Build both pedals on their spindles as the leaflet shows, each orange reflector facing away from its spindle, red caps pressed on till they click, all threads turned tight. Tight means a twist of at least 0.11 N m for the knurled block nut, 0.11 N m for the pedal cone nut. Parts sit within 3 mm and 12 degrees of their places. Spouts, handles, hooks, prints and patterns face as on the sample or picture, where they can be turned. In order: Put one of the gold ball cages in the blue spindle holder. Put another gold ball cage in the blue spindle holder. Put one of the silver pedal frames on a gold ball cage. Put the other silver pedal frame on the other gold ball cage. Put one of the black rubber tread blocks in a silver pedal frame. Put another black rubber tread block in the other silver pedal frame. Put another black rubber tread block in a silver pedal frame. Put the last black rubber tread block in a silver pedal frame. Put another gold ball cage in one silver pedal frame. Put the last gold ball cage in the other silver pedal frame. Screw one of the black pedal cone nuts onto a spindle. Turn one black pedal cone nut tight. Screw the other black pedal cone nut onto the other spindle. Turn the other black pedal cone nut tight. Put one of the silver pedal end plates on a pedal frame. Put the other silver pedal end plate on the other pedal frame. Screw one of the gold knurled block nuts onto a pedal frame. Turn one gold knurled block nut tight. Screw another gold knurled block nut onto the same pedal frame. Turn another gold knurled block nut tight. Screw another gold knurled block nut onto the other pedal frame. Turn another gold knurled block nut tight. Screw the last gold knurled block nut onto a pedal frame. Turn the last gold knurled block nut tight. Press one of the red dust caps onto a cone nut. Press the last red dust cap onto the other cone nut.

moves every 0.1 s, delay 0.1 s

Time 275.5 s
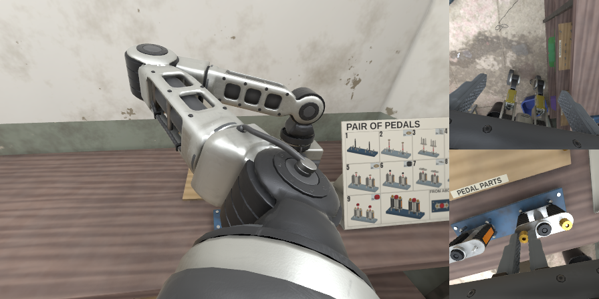C532 R539585335500600500599500490014e468516336 L394530227500600500527500596110e428487165 E426532

R500500500500554500500
R500500500500554500500
R500500500500554500500
R500500500500554500500
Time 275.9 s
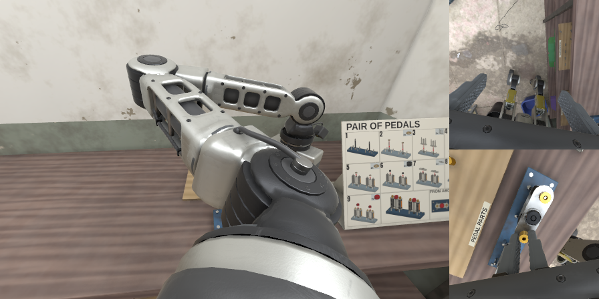C532 R539585335500600500560500420014e467520336 L394530227500600500527500596110e428487165 E426532

R500500500500554500500
R500500500500554500500e499512502
R500500500500554500500
R500500500500554500500
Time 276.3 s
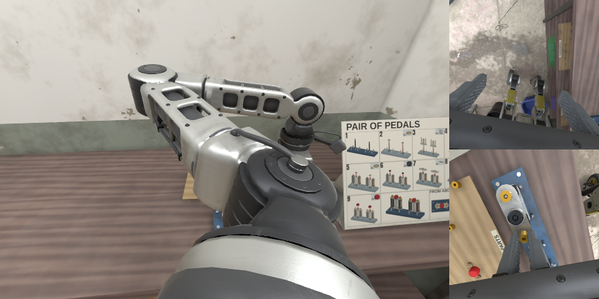C532 R539585335500600500472500404014e467525337 L393529227500600500527500596110e428487165 E426532

R500500499500554500500
R500500499500554500500
R500500500500554500500
R500500500500554500500
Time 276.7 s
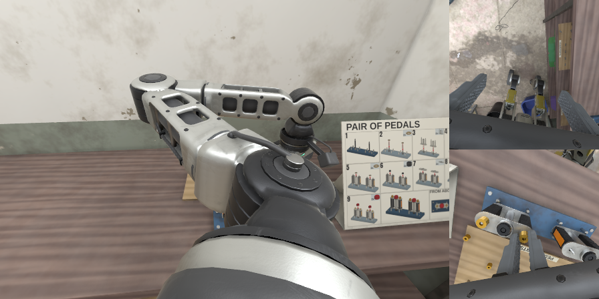C532 R539585335500600500411500455014e467528338 L393530227500600500527500596110e428487165 E426532

R500500500500554500500
R500500500500554500500
R500500500500554500500e501509501
R500500500500554500500
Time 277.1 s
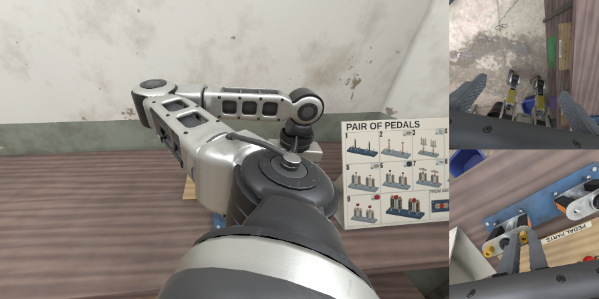C532 R539585335500600500406500535014e467531338 L393530227500600500527500596110e428487165 E426532

R500500500500551500510
R500500499500531500506
R500500499500511500500
R500499500
